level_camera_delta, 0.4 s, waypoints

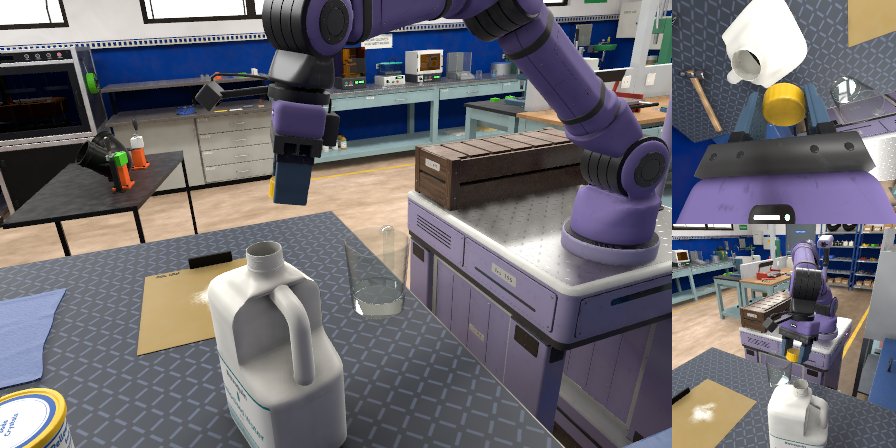R -66 165 523, -19 98 -2, -17 -1 99, 46. Camera 1425, -2 38 92, 100 5 0

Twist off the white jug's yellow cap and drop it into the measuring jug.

R575505637494508547490
